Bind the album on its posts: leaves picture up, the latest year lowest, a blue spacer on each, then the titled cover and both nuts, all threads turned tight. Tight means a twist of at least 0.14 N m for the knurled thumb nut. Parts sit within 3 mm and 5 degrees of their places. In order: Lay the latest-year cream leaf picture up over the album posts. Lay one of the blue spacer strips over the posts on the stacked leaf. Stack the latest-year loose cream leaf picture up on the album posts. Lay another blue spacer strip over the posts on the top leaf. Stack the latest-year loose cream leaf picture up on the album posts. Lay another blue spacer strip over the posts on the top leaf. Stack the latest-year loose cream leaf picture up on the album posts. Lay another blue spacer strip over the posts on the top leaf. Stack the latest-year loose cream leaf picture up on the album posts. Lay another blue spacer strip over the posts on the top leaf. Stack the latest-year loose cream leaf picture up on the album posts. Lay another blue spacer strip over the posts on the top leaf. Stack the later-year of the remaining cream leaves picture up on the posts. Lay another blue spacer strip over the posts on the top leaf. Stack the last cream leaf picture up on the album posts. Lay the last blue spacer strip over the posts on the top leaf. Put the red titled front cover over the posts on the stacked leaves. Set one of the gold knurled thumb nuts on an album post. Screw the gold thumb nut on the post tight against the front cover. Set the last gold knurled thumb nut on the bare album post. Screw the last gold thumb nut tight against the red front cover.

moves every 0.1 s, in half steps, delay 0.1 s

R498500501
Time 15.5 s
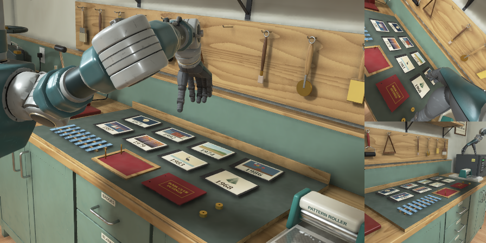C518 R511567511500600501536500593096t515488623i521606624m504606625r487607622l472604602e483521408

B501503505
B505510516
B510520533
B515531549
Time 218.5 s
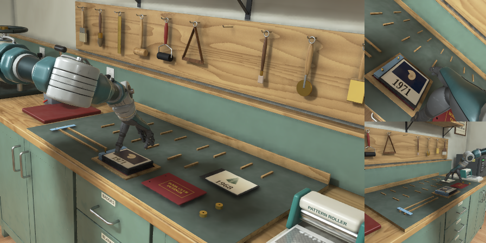C518 R469622553488599497560510579096t515490624i524627613m504627621r485627612l473577609e448547457

Rt500499500 B470465501
Rt500502501 B476472501
Rt500501500 B483480501
Rt500499500 B491489501
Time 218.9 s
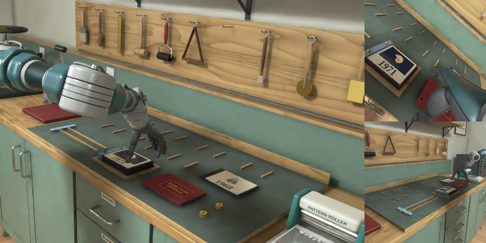C518 R480621537488599497560509580096t515489623i524627613m504627621r485627612l473577609e459547441

hold
Rt500499500
Rt500499500
hold
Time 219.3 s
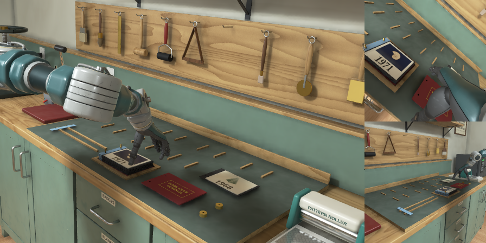C518 R481621535488599497559510580096t515488623i524627613m504627621r485627612l473577609e461547438

hold
hold
hold
hold
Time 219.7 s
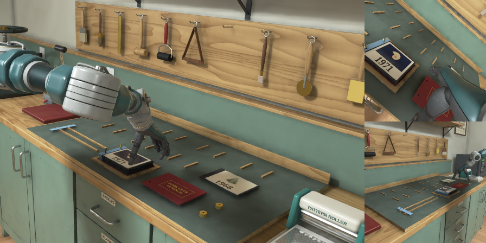C518 R482622535488599497560510580096t515487623i524627613m504627621r485627612l473577609e461547438

hold
R522502504
R552506506501502498500
R587510512503504495500
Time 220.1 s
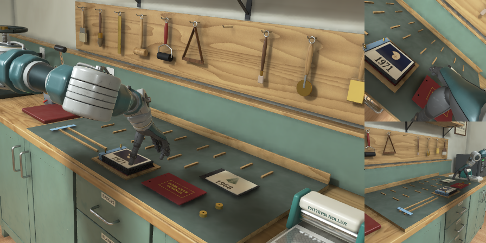C518 R483622535488599497559510580096t515487623i524627613m504627621r485627612l473577609e461546438

R611512516503506495500e528508533
R630512517503506495500e533512543
R638512516504506493500
R640514518504506493500
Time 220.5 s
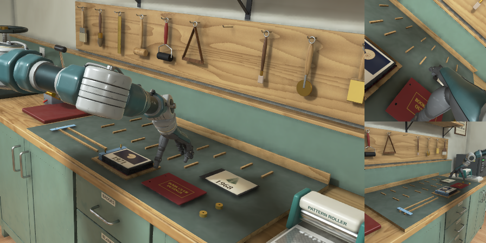C518 R508624538490600500563506578096t515487623i524627613m504627621r485627612l473577609e468548448

R640514518504506493500
R638514516504506493500
R632514516502506493500
R608520513502504493500
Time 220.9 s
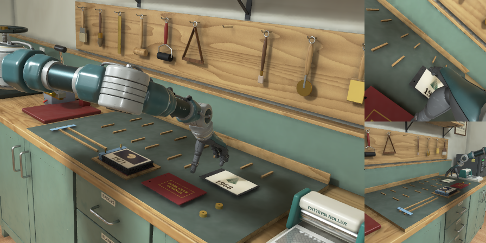C518 R533627541494600503565502576096t515487623i524627613m504627621r485627612l473577609e474549459

R577526509502504493500
R542528502
R516524499
R501516498
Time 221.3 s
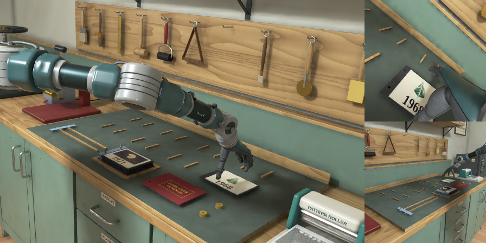C518 R551632543497600504567499574096t515487623i524627613m504627621r485627612l473577609e480550474

R498510499
hold
hold
hold
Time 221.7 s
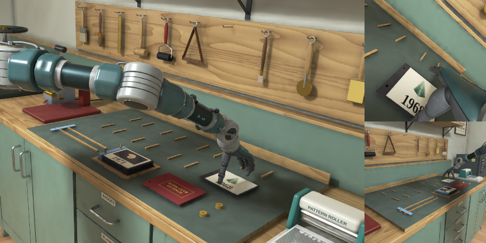C518 R552635543497600505567498574096t515487623i524627613m504627621r485627612l473577609e480551476

hold
hold
R491494498
R489492499
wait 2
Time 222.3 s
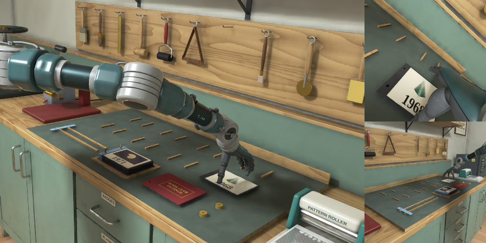C518 R552635543497600505567498574096t515487623i524627613m504627621r485627612l473577609e480550475

hold
R490508501t500501500
R486520502
R488526501
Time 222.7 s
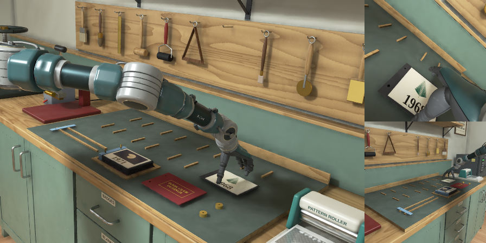C518 R551636544497600505567498574096t515488623i524627613m504627621r485627612l473577609e480550475

R492522502t500502501
R494516500
R494512500t500501500
Rt500498499
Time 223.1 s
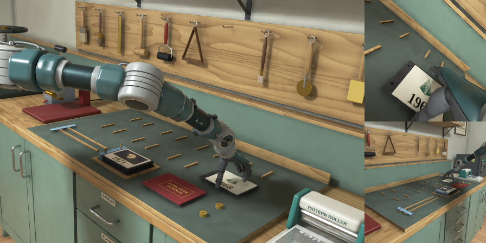C518 R550641544497600505567498574096t515490624i524627613m504627621r485627612l473577609e481551479

Rt500498499
Rt501501501
hold
Rt500501500m500494502
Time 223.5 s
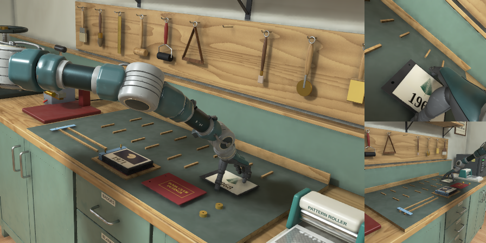C518 R550642544497600504567498574096t516489624i524627613m504627621r485627612l473577609e481551479

Rt499497499m500494503
Rt499495498m500494502
Rt499499499m500494502
Rt500501500m500494502
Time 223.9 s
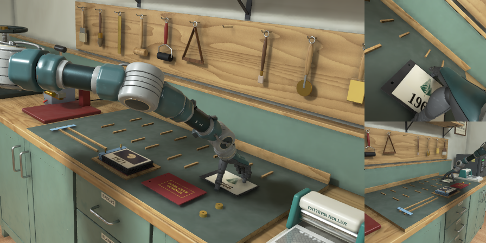C518 R550642544497600505567498574096t515486622i524627613m504620623r485627612l473577609e481551479

Rt501504501m500494502
Rt501504502m500494502
Rt501505502m500494502
Rm500494502
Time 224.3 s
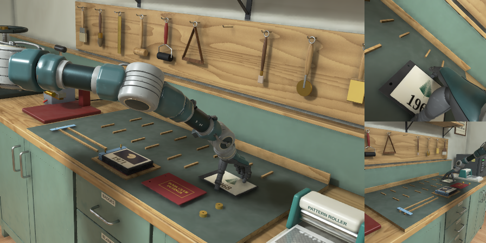C518 R550642544498600505567498574096t516488623i524627613m504615625r485627612l473577609e481551479

Rt499503501
hold
Rt498501500
Rt498500500
R495498497
R493502498
R493506498t502502501
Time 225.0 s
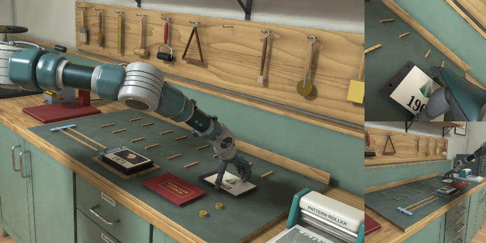C518 R551642544498600505567498574096t514486622i524627613m504614625r485627612l473577609e481551479

R493506498t503504501
R493504498t504506502
R494492500t504508502
R494476500t503511503
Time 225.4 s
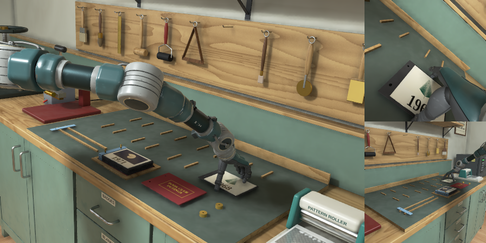C518 R550642544498600505567497574096t516487623i524627613m504615625r485627612l473577609e481551479

R492452502t501511503
R488434503t497510502
R479436506t496507502
R475452507t495504501
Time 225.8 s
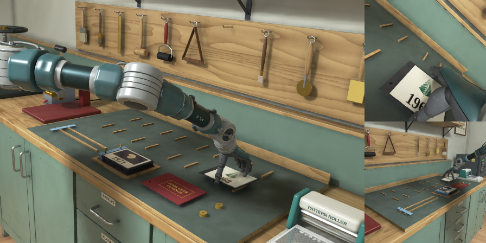C518 R550633544498600504568498574096t517491624i524627613m503617625r485627612l473577609e479550472

R481474506t496502500
Rt496497499
R494496500
hold
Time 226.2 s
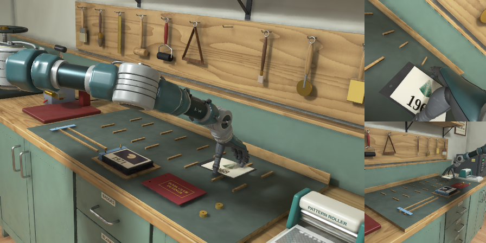C518 R547629545497600504568499574096t512487622i524627613m504614626r485627612l473577609e479549470

R496496499t500504501
R492496500t500509503
R473496506t500510503
R448496513502500501500m500496501
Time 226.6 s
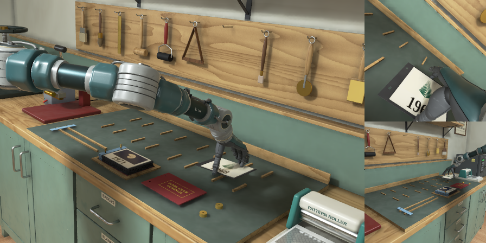C518 R547628545497600504568499574096t512487622i524627613m504613626r485627612l473577609e479549470

R414496521t499506502m500494502e487500468
R389496528503498503500m500493502e486502465
R371494535e489502468
R363494537501500504500e490500478
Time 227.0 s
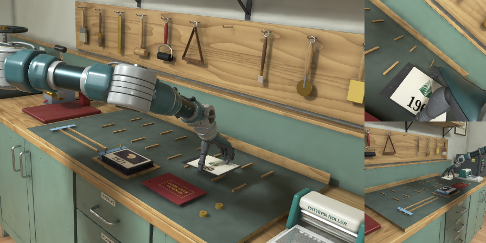C518 R529628550496600506567498574096t512489623i524627613m503614626r485627612l473577609e476549462

R361496538503500503500e494500487
R361496538504498505500e497502497
R361496536504498505500e502504506
R361494538
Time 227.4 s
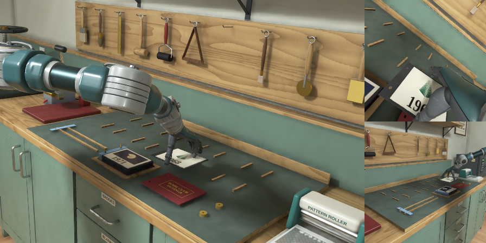C518 R502627558494600507567499574096t512488623i524627613m503614626r485627612l473577609e475550460

R365496537501500504500
R373496535502500506500
R396500528
R421506521503498503500
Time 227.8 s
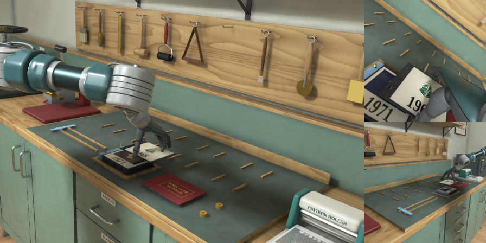C518 R475627566492599508567499574096t512488623i524627613m503614626r485627612l473577609e478550468

R449510512
R470514504
R485512500
R494508500
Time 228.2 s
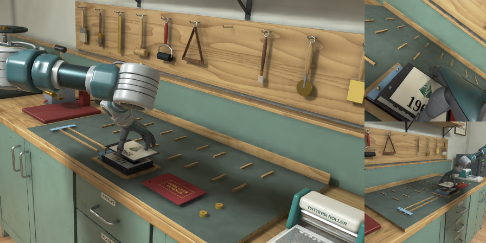C518 R467629569491599509566499575096t512488623i524627613m503614626r485627612l473577609e479550472

hold
R498500499
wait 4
R500500500
R502502499
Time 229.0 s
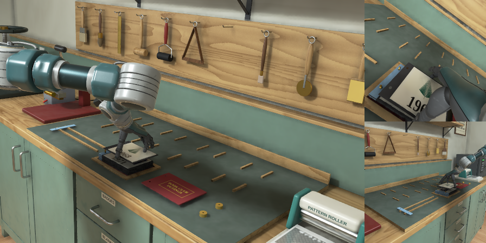C518 R466630569491599509566499575096t512488623i524627613m503614626r485627612l473577609e479550473

hold
hold
hold
R488498508498500501500
R477500515
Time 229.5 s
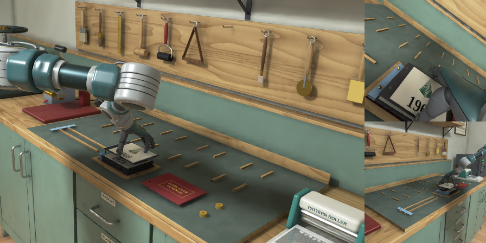C518 R467631569491599509566499575096t512488623i524627613m503614626r485627612l473577609e479550473

R472502518499500502500
R477506513
R485508506
R494510502
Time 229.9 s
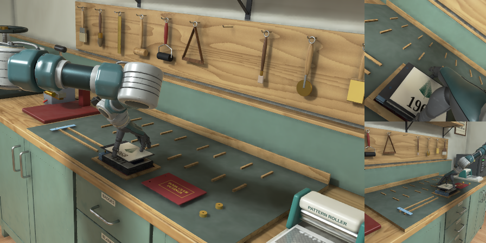C518 R462631572490599508566501575096t512488623i524627613m503614626r485627612l473577609e481551478

R498510499
R498510499
R498516499
R498520499
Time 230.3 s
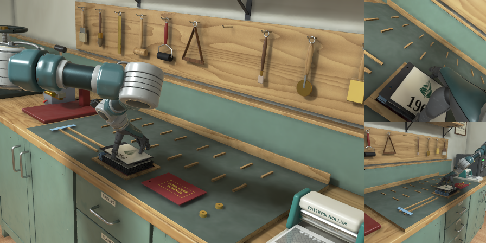C518 R462634572490599508566501575096t512488623i524627613m503614626r485627612l473577609e481551481

R498516499
hold
R497504497
Rl500498501
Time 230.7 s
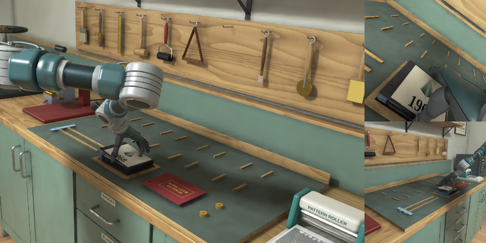C518 R462636572490599508566500575096t512488623i524627613m503614626r485627612l473577609e481552482

R498502499
R498488499
R498474499
R498464499
R498464499
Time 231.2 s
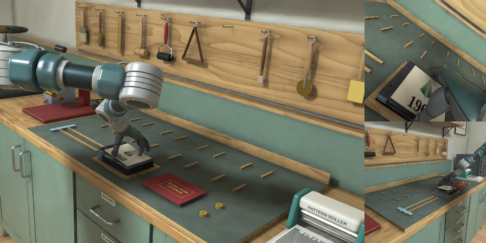C518 R462634572490599508566501575096t512488623i524627613m503614626r485627612l473575610e481551480

R499476498
hold
hold
hold
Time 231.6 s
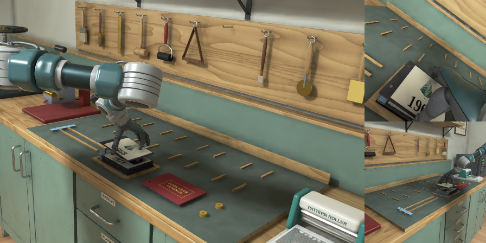C518 R462629572490599508566501575096t512488623i524627613m503614626r485627612l473575610e481551478

R507504494495500497500
R516508489490500495500
R518508489490500493500
R514506492492500494500
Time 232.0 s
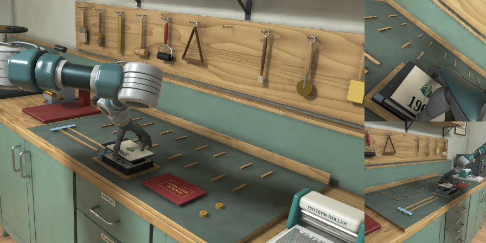C518 R465630571492600503566503575096t512488623i524627613m503614626r485627612l473575610e481551479

R509504493494500495500
R503502495
hold
hold
hold
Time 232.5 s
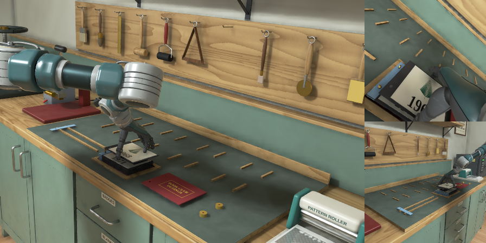C518 R466631570494600501566503575096t512488623i524627613m503614626r485627612l473575610e481551479

R487500506
R476500511
R472502512
R477504509
R488508503e504498515
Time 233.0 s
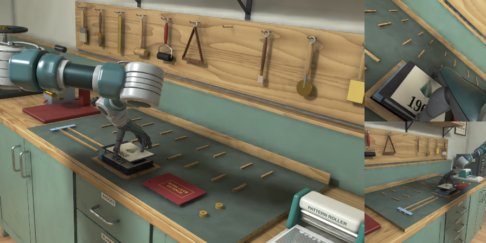C518 R463632572494600501566503575096t512488623i524627613m503614626r485627612l473575610e481551482

R496510499e503494510
R498508501
R496510499
R498516499
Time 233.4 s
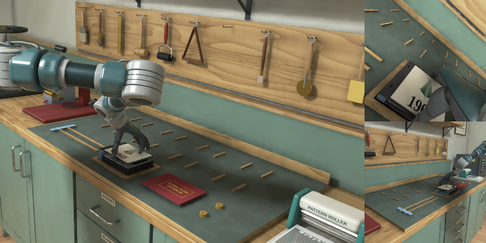C518 R462634573494600501566503575096t512488623i524627613m503614626r485627612l473575610e482551485

R498520499
R498514499
hold
hold
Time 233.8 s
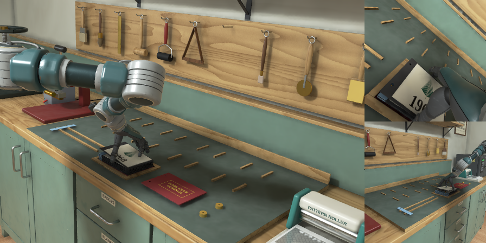C518 R462636573495600501566503575096t511488623i524627613m503614626r485627612l473575610e482551487

R499488498
R499474498
R498464499
R496464499
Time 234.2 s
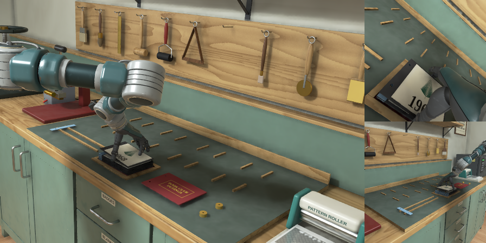C518 R462634573494600501566503575096t512488623i524627613m503613626r485627612l473575610e482551484

R498476499
hold
hold
hold
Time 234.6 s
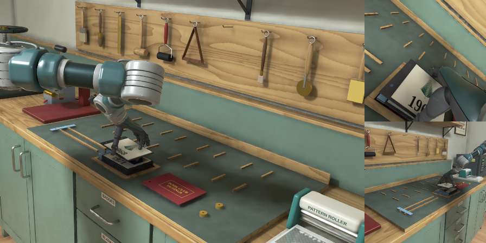C518 R462630572494600501566503575096t512488623i524627613m503613626r485627612l473575610e481550483

R507502494495500497500
R515506487492500494500
R519506486492500494500
R514506490494500495500
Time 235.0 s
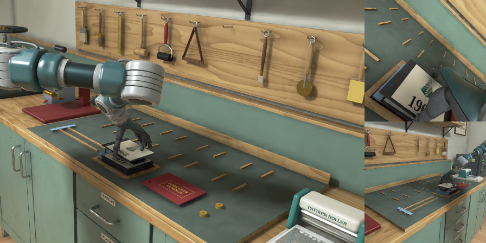C518 R465631571497600496566505575096t512488623i524627613m503613626r485627612l473575610e481550483

R509502493
R503502495498500499500
hold
hold
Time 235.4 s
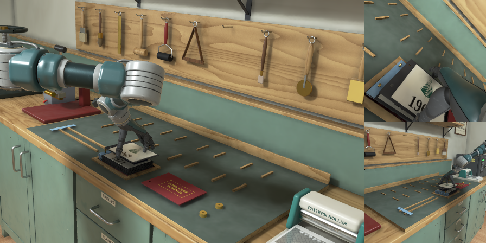C518 R466632570498600495566505574096t512488623i524627613m503613626r485627612l473575610e481550482

hold
R487500506
R476502511
R473504514
R478504510
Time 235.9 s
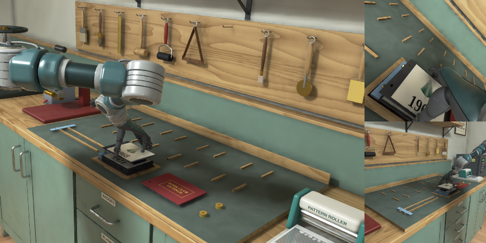C518 R463632572498600494566506575096t512488623i524627613m503613626r485627612l473575610e482550487

R487506504
R492510500
R497512497501500502500
R498512499
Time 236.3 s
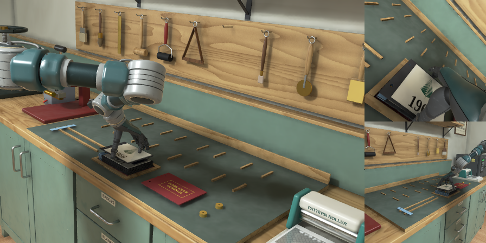C518 R461634572498600495566506575096t512488623i524627613m503613626r485627612l473575610e482551489

R498514499
R498520499
hold
R497508497
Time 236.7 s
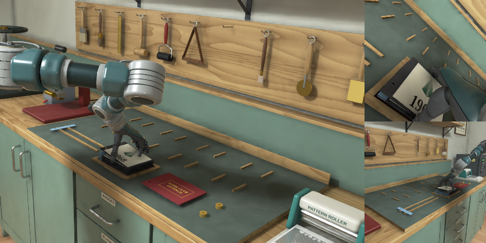C518 R462637573497600495566505575096t511488623i524627613m503614626r485627612l473575610e482551490

hold
hold
R498490499
R498474499
R498464499
